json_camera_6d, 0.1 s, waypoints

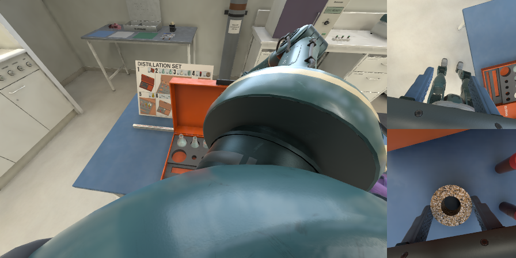R 268 -73 760, -2 84 55, -99 -8 9, 65. L -330 67 124, -8 61 79, 58 -62 53, 60. Base. Head -55 50. Camera 571, 0 -64 -77
{"right": {"position": [0.268, -0.073, 0.760], "rotation": [-0.119, 0.539, -0.834, -0.993, -0.080, 0.090], "gripper": 0.065}, "left": {"position": [-0.330, 0.067, 0.124], "rotation": [-0.813, -0.498, 0.302, 0.577, -0.620, 0.532], "gripper": 0.060}, "base": [0.000, 0.000, 0.000], "head": [-0.959, 0.872]}

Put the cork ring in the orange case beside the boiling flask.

{"right": {"position": [0.268, -0.083, 0.749], "rotation": [-0.128, 0.532, -0.837, -0.992, -0.086, 0.097], "gripper": 0.061}, "left": {"position": [-0.330, 0.066, 0.123], "rotation": [-0.812, -0.504, 0.295, 0.577, -0.617, 0.535], "gripper": 0.060}, "base": [0.000, 0.000, 0.000], "head": [-0.951, 0.870]}
